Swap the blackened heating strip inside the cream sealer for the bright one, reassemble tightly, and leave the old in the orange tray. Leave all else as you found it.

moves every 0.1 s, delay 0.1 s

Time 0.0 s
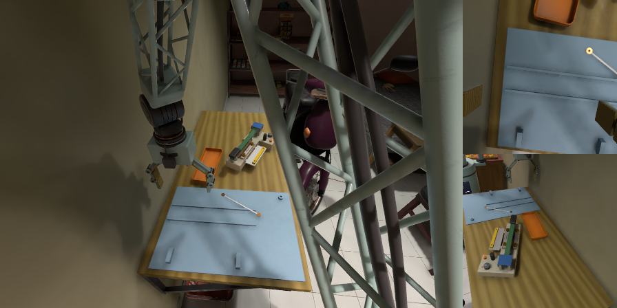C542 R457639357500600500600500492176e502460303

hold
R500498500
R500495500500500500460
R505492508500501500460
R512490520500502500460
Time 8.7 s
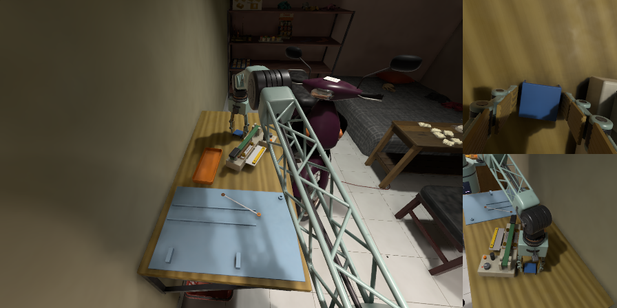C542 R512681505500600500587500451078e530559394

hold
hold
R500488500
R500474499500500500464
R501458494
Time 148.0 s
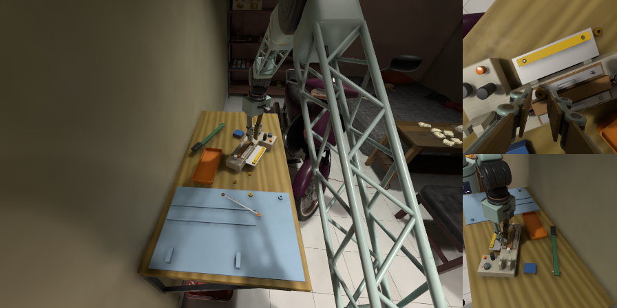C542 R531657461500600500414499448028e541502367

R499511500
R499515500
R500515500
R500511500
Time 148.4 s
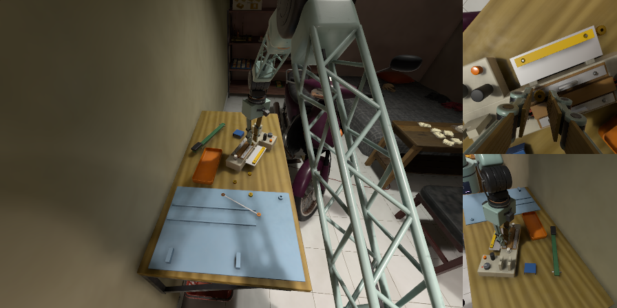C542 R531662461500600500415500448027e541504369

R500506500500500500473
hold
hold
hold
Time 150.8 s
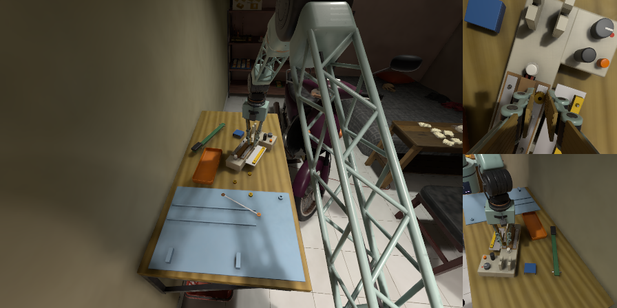C542 R531664461500600500597500475019e541505370

R500499500500459500500
R500499500500459500500
R500499500500459500500
R500499500500458500500
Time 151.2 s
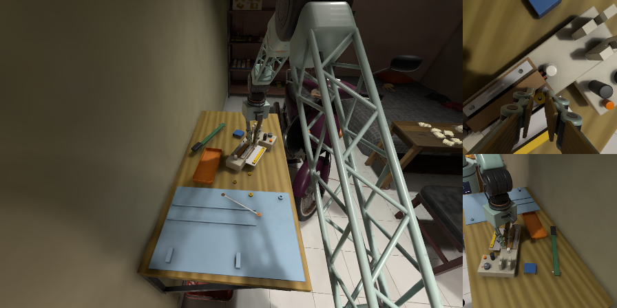C542 R531664461500600500594500535019e541505370

R500499500500458500500
R500499500500459500500
R500499500500459500500
R500499500500459500500
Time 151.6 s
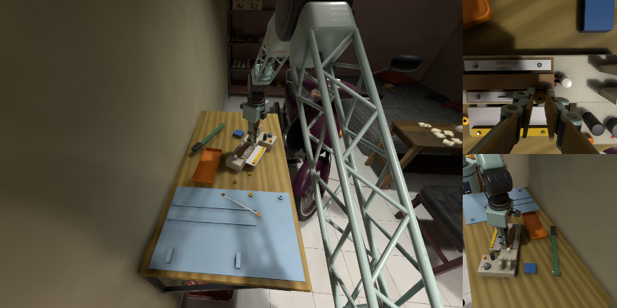C542 R531664461500600500555500583019e541505370

R500500500500459500500
R500500500500459500500
R500499500500458500500
R500499500500458500500
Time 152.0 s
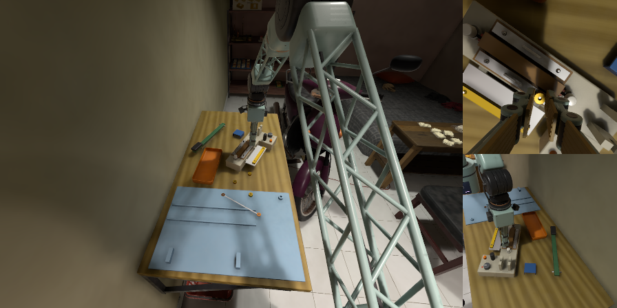C542 R531664461500600500497500600019e541505370

R500499500500459500500
R500499500500459500500
R500499500500458500500
R500499500500459500500
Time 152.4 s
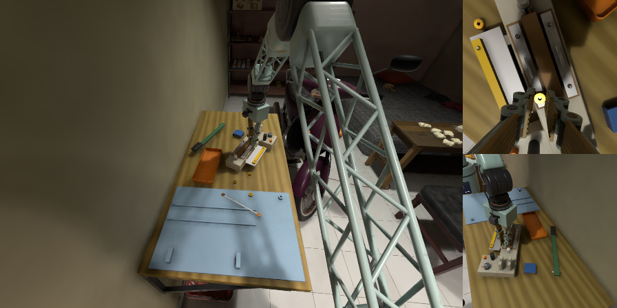C542 R531664461500600500439500579019e541505370

R500499500500459500500
R500499500500464500510
R500499500500479500507
hold
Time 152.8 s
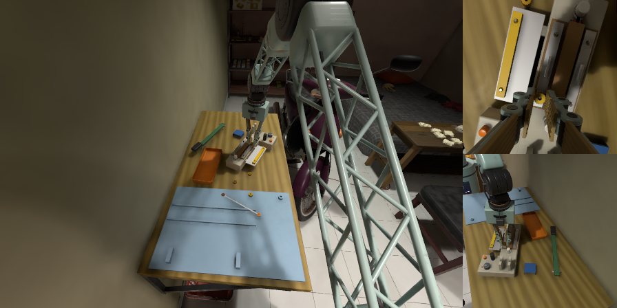C542 R531664461500600500407500536023e541505370

hold
R500501500500506500500
R500501500500521500500
R500500500500535500500
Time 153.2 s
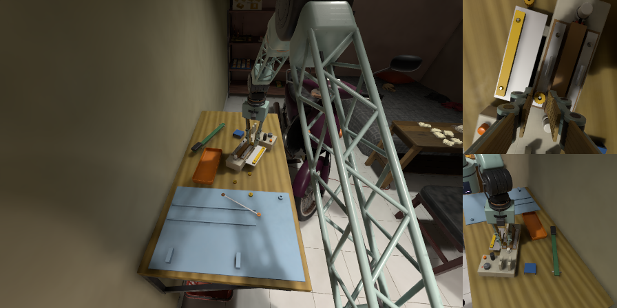C542 R531664461500600500408500540026e541505370

R500500500500541500500
R500500500500541500500
R500500500500541500500
R500500500500542500500
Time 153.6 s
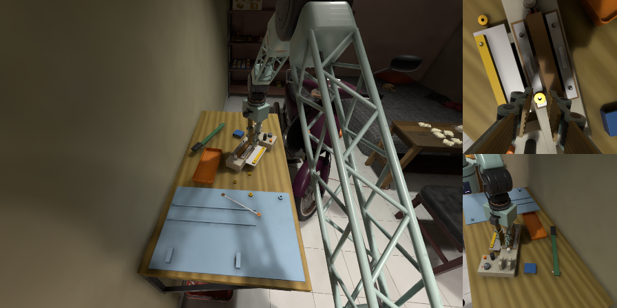C542 R531664461500600500447500585026e541505370

R500500500500542500500
R500501500500541500500
R500500500500541500500
R500500500500541500500
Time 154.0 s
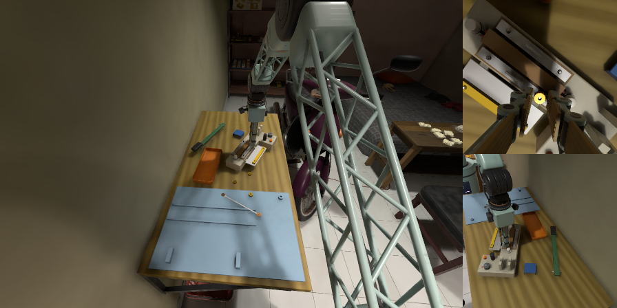C542 R531664461500600500506500600026e541505370

R500500500500541500500
R500500500500541500500
R500500500500541500500
R500500500500541500500
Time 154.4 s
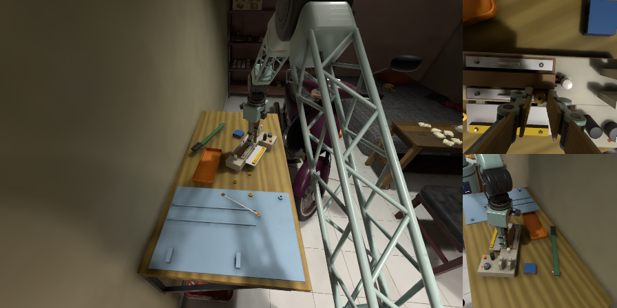C542 R531664461500600500563500578026e541505370

R500500500500541500500
R500500500500542500500
R500500500500542500500
R500500500500541500500
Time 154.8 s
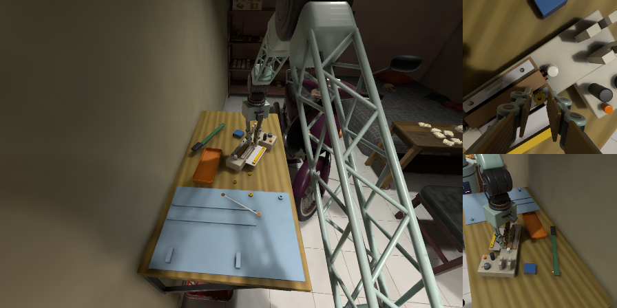C542 R531664461500600500597500526026e541505370

R500500500500541500500
R500500500500541500500
R500500500500541500500
R500500500500541500500
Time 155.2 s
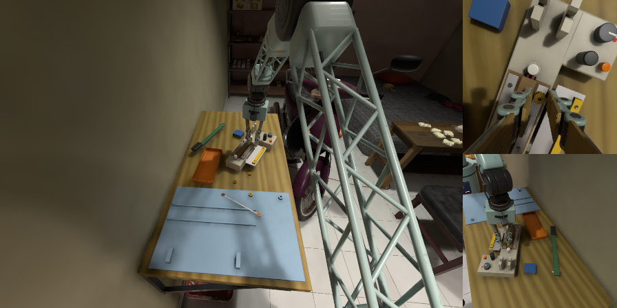C542 R531664461500600500594500465026e541505370

R500500500500541500500
R500500500500541500500
R500500500500541500500
R500500500500541500500
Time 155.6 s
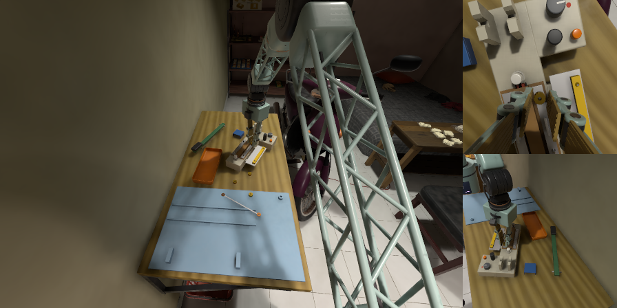C542 R531664461500600500557500418026e541505370

R500500500500542500500
R500500500500542500500
R500500500500541500500
R500500500500541500500
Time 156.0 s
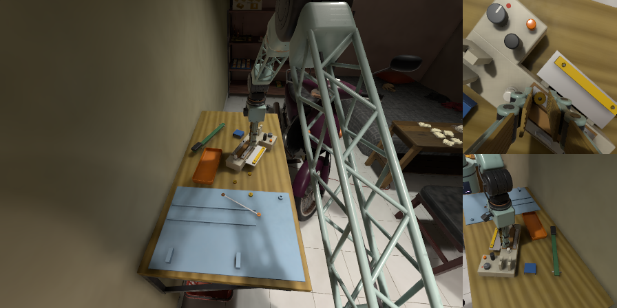C542 R531664461500600500498500400026e541505370

R500500499500541500500
R500500499500541500500
R500500500501541500500
R500500501501541500500
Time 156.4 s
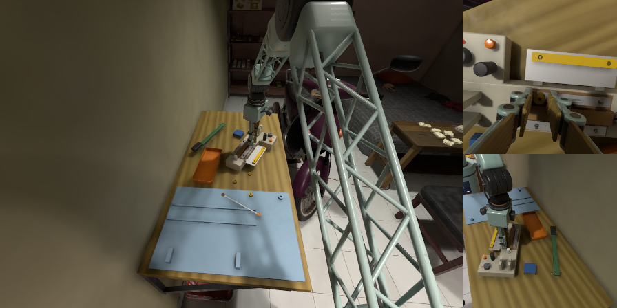C542 R531664461500600500440500420026e541505370

R499500500500533500485
R500500500500518500500
hold
R500500500
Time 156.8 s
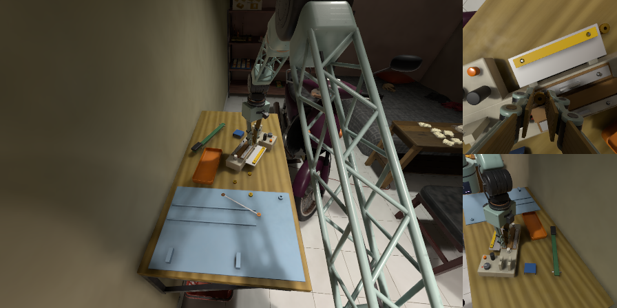C542 R531664461500600500414500449021e541505370

hold
hold
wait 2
R500500500500483500500
R500500500500465500500
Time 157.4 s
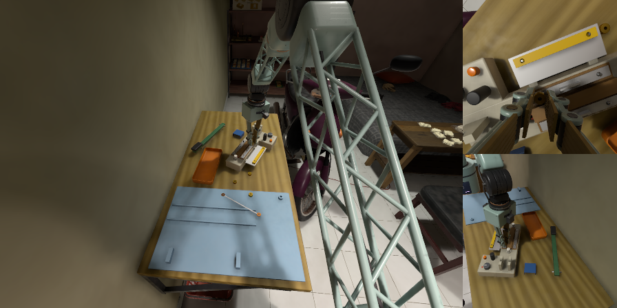C542 R531664461500600500414500448020e541505370

R500500500500458500500
R500500500500459500500
R500500500500459500500
R500500500500459500500
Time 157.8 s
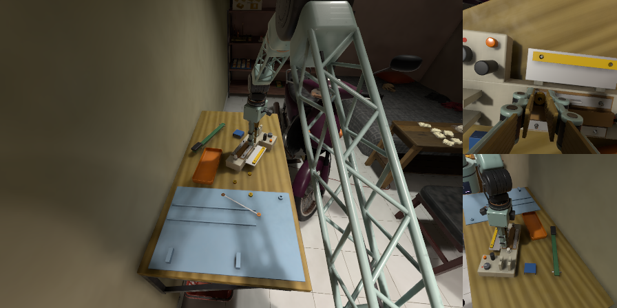C542 R531664461500600500455500411020e541505370

R500500500500459500500
R500500500500459500500
R500500500500459500500
R500500500500458500500
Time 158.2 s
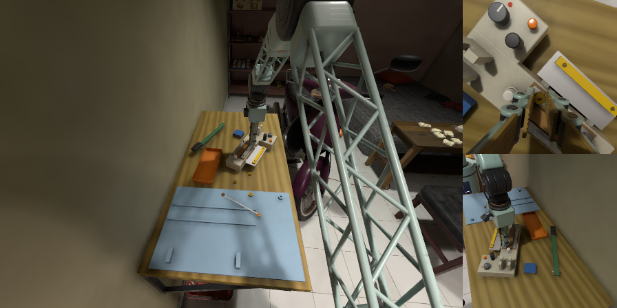C542 R531664461500600500515500401020e541505370

R500500500500458499500
R500500500500459499500
R500500500500459500500
R500500500500458500500
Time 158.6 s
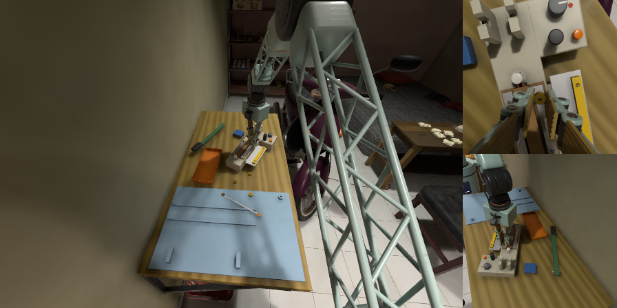C542 R531664461500600500570500428020e541505370

R500500500500458500500
R500500500500459500500
R500500500500459500500
R500500500500459500500
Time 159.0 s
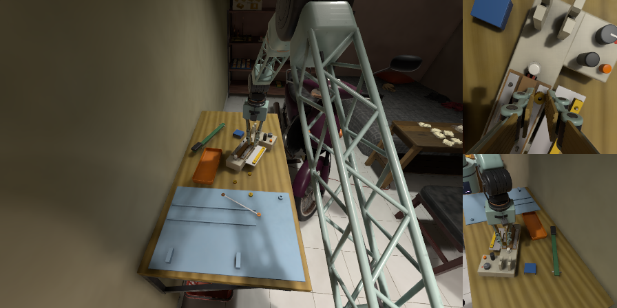C542 R531664461500600500598500482020e541505370

R500500500500459500500
R500500500500459500500
R500500500500459500500
R500500500500458500500
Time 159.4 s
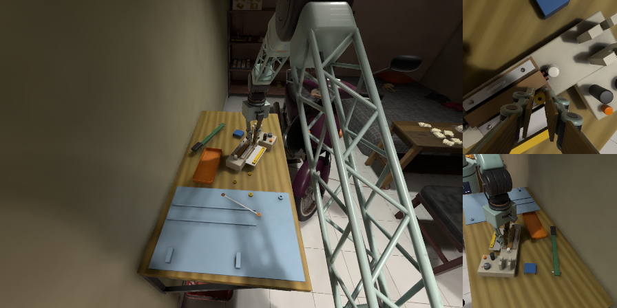C542 R531664461500600500591500543020e541505370

R500500500500458500500
R500500500501459500500
R500500500501459500500
R500500500500459500500
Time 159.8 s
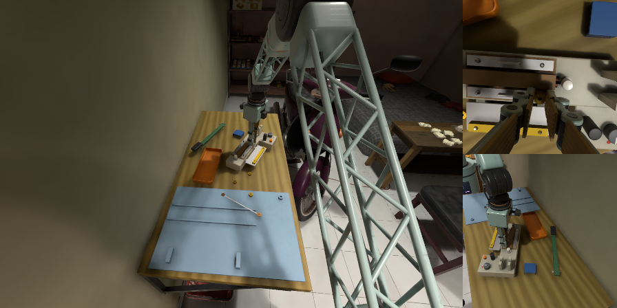C542 R531664461500600500549500587020e541505370

R500500500500459499500
R500500500500459499500
R500500500500458500500
R500500500500458501500
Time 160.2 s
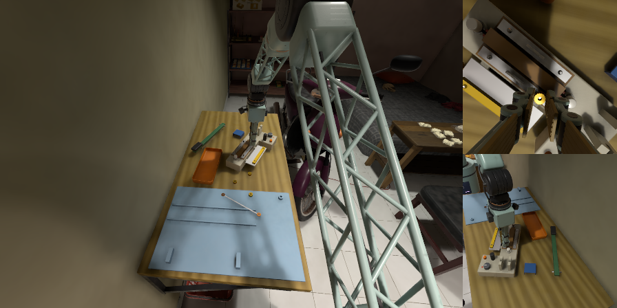C542 R531664461500600500489500599020e541505370

R500500500500459500500
R500500500501459500500
R500500500501459500500
R500500500500459500500
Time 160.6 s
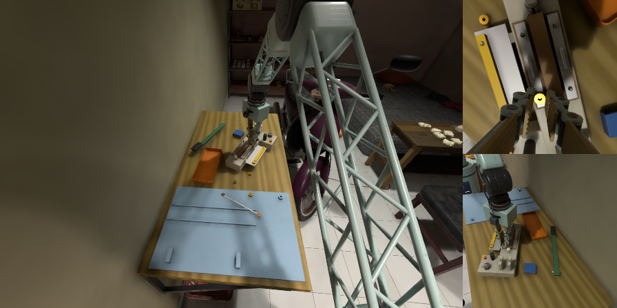C542 R531664461500600500433500575020e541505370

R500500500500464500510
R500500500500479500507
R500500500500493500500
hold
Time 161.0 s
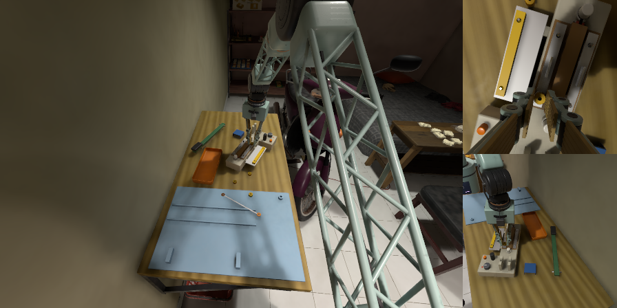C542 R531664461500600500406500534022e541505370

R500499500500506500500
R500500500500521500500
R500500500500535500500
R500500500500541500500
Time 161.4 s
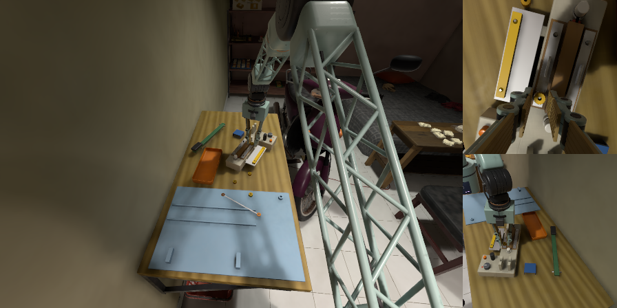C542 R531664461500600500411500546027e541505370

R500500500500542500500
R500500500500541500500
R500500500500541500500
R500500500500541500500
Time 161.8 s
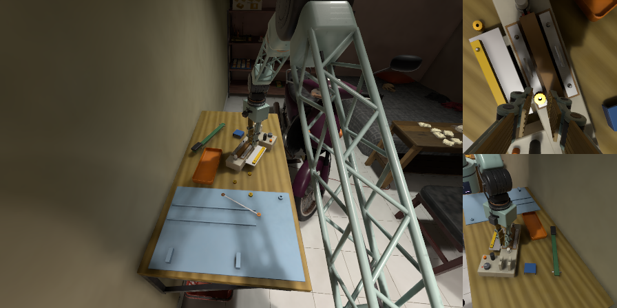C542 R531664461500600500454500589027e541505370

R500500500500542500500
R500500500500541500500
R500500500500541500500
R500500500500541500500
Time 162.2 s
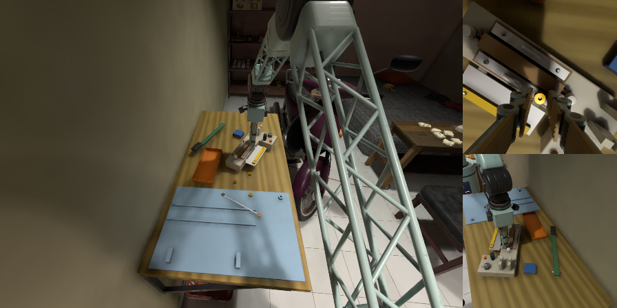C542 R531664461500600500514500599027e541505370

R500500500500541500500
R500500500500541500500
R500500500500542500500
R500500500500542500500
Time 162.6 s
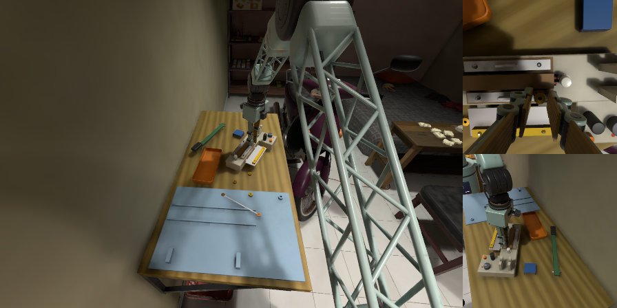C542 R531664461500600500569500573027e541505370

R500500500500541501500
R500500500500541501500
R500500500500541500500
R500500500500541500500
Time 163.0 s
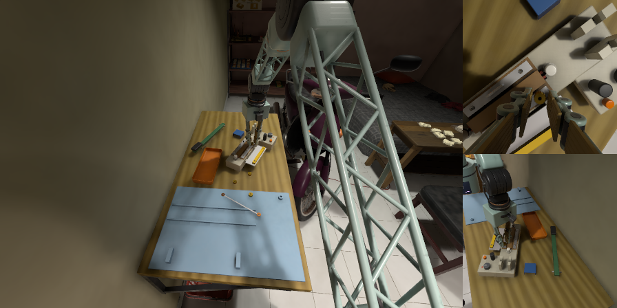C542 R531664461500600500598500519027e541505370

R500500500500541500500
R500500500500542500500
R500500500500542500500
R500500500500541500500
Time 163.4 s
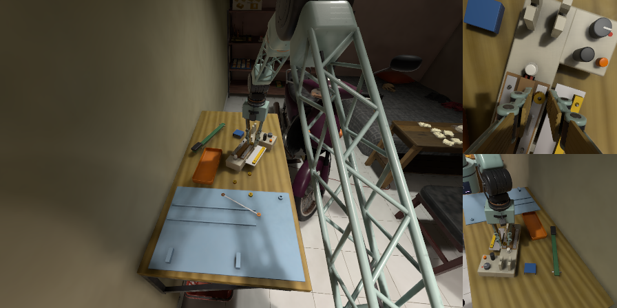C542 R531664461500600500591500458027e541505370

R500500500500541500500
R500500500500541500500
R500501500500541501500
R500500500500541501500
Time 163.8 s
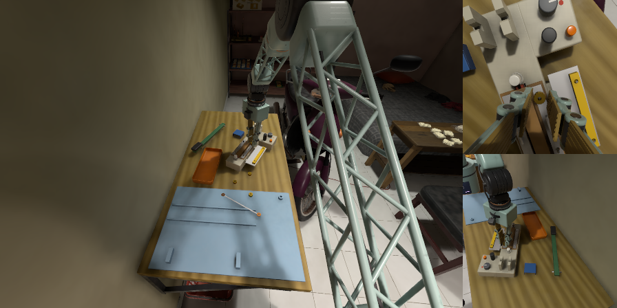C542 R531664461501600500550500413027e541505370

R500500500500541500500
R500500500500542500500
R500500500500542500500
R500500500500541500500
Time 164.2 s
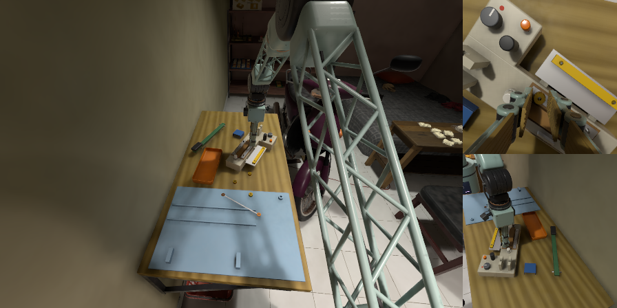C542 R531664461500600500490500400027e541505370

R499500500500541500500
R500500500500541500500
R500500500500541500500
R500500500500534500484
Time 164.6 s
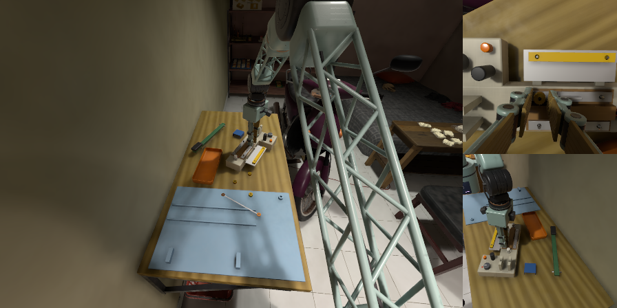C542 R531664461500600500434500425027e541505370

R500500500500518500500
hold
R500500500
hold
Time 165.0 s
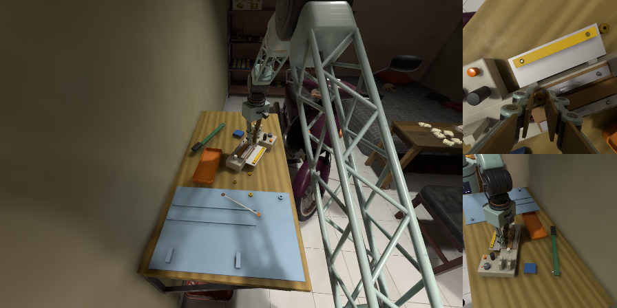C542 R531664461500600500414500449020e541505370

hold
R500500500500492500500
R500500500500476500500
R500500500500463500500
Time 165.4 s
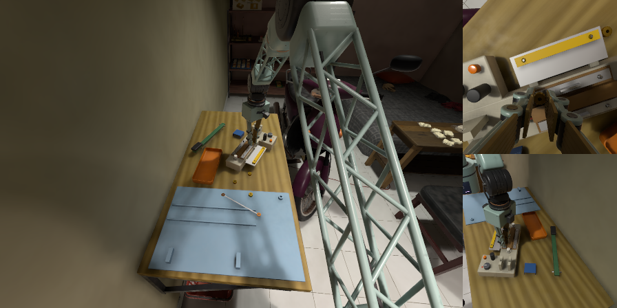C542 R531664461500600500419500441019e541505370

R500500500500459500500
R500500500500459500500
R500500500500459500500
R500500500500458500500
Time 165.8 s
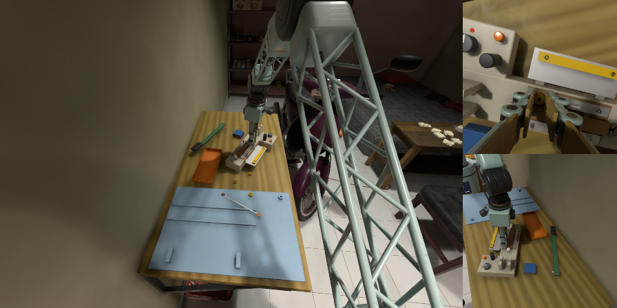C542 R531664461500600500468500405019e541505370

R500500500500458500500
R500500500500459500500
R500500500500459500500
R500500500500459500500
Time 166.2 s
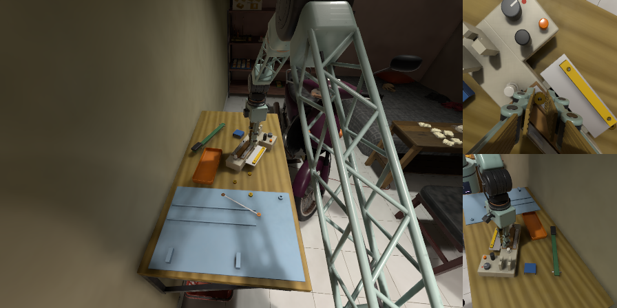C542 R531664461500600500529500404019e541505370

R500500500500459500500
R500500500500458500500
R500500500500458500500
R500500499500459500500
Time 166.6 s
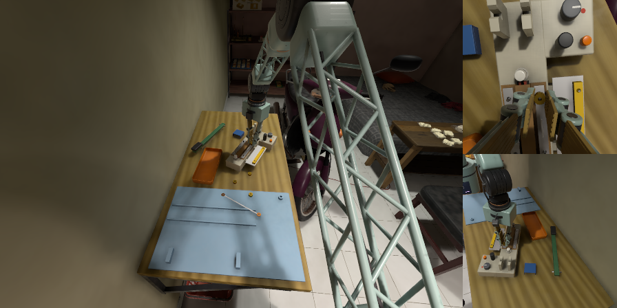C542 R531664461500600500579500439019e541505370

R500500499500459500500
R500500499500459500500
R500500499500459500500
R500500499500459500500
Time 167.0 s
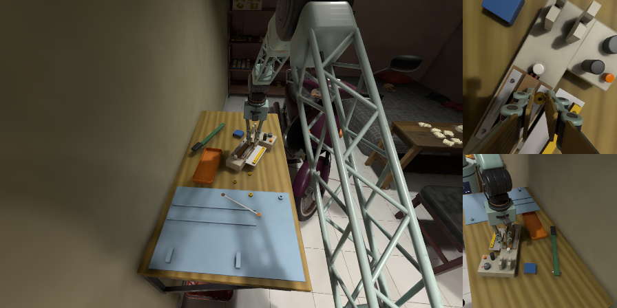C542 R531664461500600500600500496019e541505370

R500500499500459500500
R500500499500458500500
R500500499500458500500
R500500499500459500500
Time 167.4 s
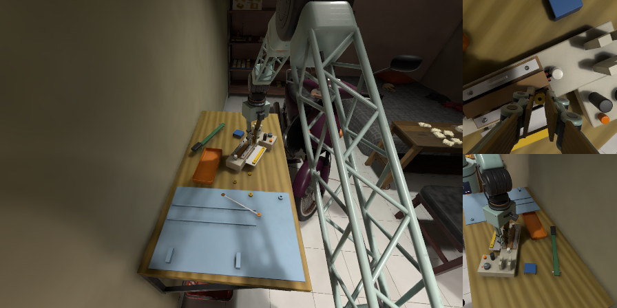C542 R531664461500600500583500555019e541505370

R500500500500459499500
R500500500500459499500
R500500500500459500500
R500500500500458500500
